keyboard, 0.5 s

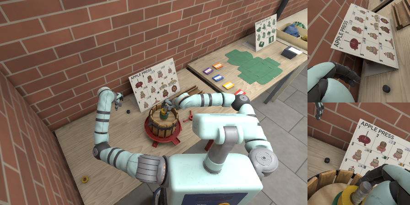R 94 857 659, -28 95 -15, -33 5 94, 40, tips 13 13 104, 18 65 105, 4 65 105. L -195 850 700, 0 100 0, -27 0 -96, 71, tips 13 3 105, 18 -81 105, 3 -81 105. Base. Camera 1092, 2 76 65, 100 -3 0

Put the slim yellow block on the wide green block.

R> f4 x15 thumb 0 3 0 index 1 -1 0
